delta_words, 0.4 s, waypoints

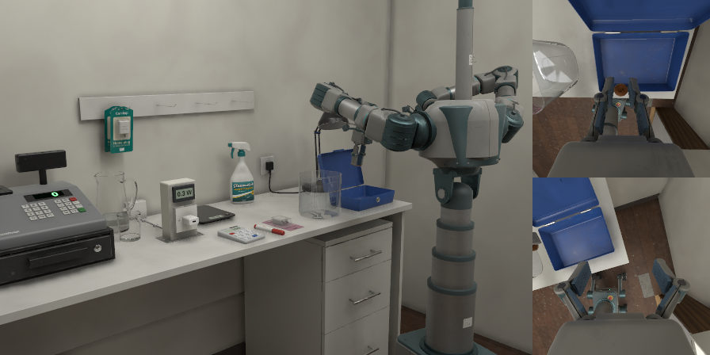R 593 308 2267, -22 87 45, 90 0 44, 96. L 376 369 2224, -14 98 16, 78 1 62, 23. Base. Camera 561, 0 19 98, 100 1 0

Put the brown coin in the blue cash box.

R right 0 tipaway 0 L right 12 down 88 away 28 tipaway 1 ccw 3 close 2 B500500500
